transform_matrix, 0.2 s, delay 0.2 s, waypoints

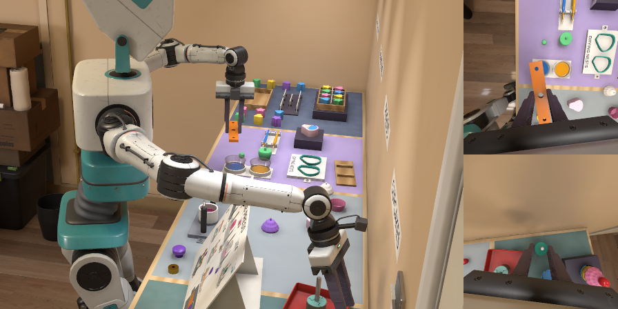R 537 -657 134, 29 -20 -94, -58 -82 0, 36. L 443 271 187, 0 0 -100, 99 -16 0, 32. Base. Camera 49 -1791 1049, 17 89 -42, 98 -17 4
right matrix: 0.764 -0.577 0.289 0.537 -0.541 -0.817 -0.202 -0.657 0.352 -0.002 -0.936 0.134; gripper: 0.036
left matrix: 0.159 0.987 0.001 0.443 0.987 -0.159 0.000 0.271 0.000 0.000 -1.000 0.187; gripper: 0.032
base: 0.000 0.000 0.000

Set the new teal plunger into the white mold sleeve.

right matrix: 0.771 -0.569 0.286 0.539 -0.532 -0.823 -0.201 -0.666 0.349 0.003 -0.937 0.109
left matrix: 0.160 0.987 0.005 0.443 0.987 -0.160 0.003 0.272 0.004 0.005 -1.000 0.188; gripper: 0.000
